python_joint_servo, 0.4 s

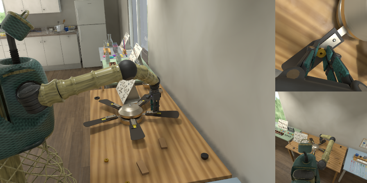R joints 106 23 47 73 -62 -61 -134, 912 -174 868, 0 0 -100, 16 99 0, 23. Torso joints 663. Base. Camera -87 -1488 1708, 50 78 -39, 83 -55 -4
arm.servo_j([1.842, 0.404, 0.812, 1.267, -1.084, -1.059, -2.343])
arm.gripper.move(0.023)
torso.move(0.663)
base.move(0.000, 0.000, 0.000)

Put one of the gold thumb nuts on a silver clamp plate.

arm.servo_j([1.838, 0.402, 0.809, 1.264, -1.086, -1.055, -2.342])
arm.gripper.move(0.014)
